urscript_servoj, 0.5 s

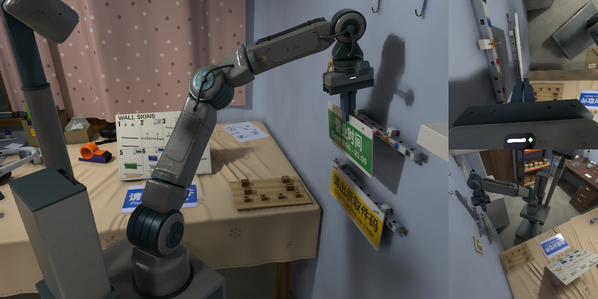R joints -15 38 -87 63 43 101 73, 519 -250 468, 11 -9 -99, -77 61 -15, 3. Torso joints 454. Base. Camera -274 -578 763, 64 63 -43, 69 -72 -3
servoj([-0.2571, 0.6556, -1.5263, 1.0985, 0.7475, 1.7713, 1.2735])
rq_move(249)
set_torso([0.454])
set_base([0.000, 0.000, 0.0000])

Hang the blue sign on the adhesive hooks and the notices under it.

servoj([-0.1902, 0.6808, -1.4858, 1.0421, 0.7814, 1.7587, 1.2862])
rq_move(255)
set_base([0.000, 0.000, -0.0001])
